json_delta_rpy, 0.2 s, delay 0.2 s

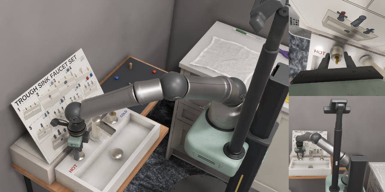R 455 496 116, 0 0 -100, 40 -92 0, 46. Camera -207 1254 1382, 33 -64 -69, -85 -52 7

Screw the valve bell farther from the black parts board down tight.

{"arm": {"position": {"x": -0.3, "y": -0.4, "z": -0.2}, "rotation": {"roll": -0.1, "pitch": 0.0, "yaw": 10.5}}}
